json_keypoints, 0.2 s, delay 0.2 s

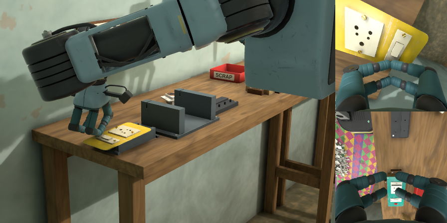R 394 -432 144, 0 0 -100, 100 0 0, 14, tips 19 -15 109, 19 15 109, -19 15 109, -19 -15 110. L 488 156 26, 10 0 -99, -34 94 -4, 0, tips 19 5 109, 19 -7 109, -19 -6 109, -19 6 109. Base. Camera -313 898 434, 59 -75 -31, -79 -62 0
{"right": {"points": [393.5, -431.9, 264.0, 376.8, -432.3, 143.9, 410.5, -432.2, 144.0], "thumb": [18.6, -15.0, 109.3], "index": [18.6, 14.9, 109.3], "middle": [-18.6, 15.1, 109.2], "ring": [-18.6, -15.4, 109.5]}, "left": {"points": [475.8, 155.5, 145.6, 484.9, 164.9, 25.9, 491.8, 146.1, 26.6], "thumb": [18.6, 5.3, 109.0], "index": [18.6, -6.8, 109.1], "middle": [-18.6, -5.6, 108.6], "ring": [-18.6, 5.7, 108.7]}, "base": [0.0, 0.0, 0.000]}

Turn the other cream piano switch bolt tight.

{"right": {"points": [393.4, -432.0, 263.9, 377.0, -432.4, 143.8, 410.4, -432.3, 143.9], "thumb": [18.6, -15.0, 109.2], "index": [18.6, 15.0, 109.2], "middle": [-18.6, 15.6, 109.4], "ring": [-18.6, -15.4, 109.6]}, "left": {"points": [475.3, 152.3, 144.1, 484.4, 161.7, 24.4, 491.3, 142.9, 25.2], "thumb": [18.6, -0.7, 103.8], "index": [18.6, 3.2, 101.1], "middle": [-18.6, 3.6, 101.6], "ring": [-18.6, -3.4, 101.7]}}
